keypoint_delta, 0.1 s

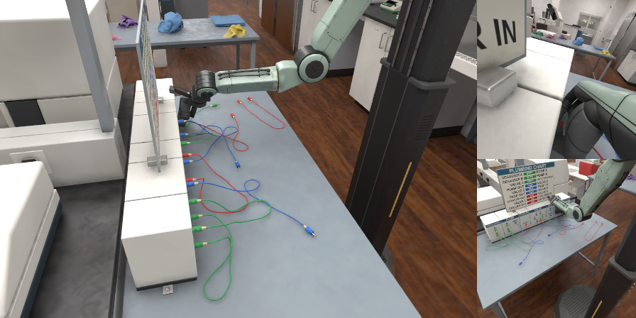R -225 626 1106, -37 93 -6, -15 0 99, 0, tips 20 42 128, 24 69 132, 8 54 76, -13 51 67. Base. Camera 680, 0 58 81, 100 0 0

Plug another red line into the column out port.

R499500498501501496499501505t500498500i500499500m500500500r500499500 B500500500
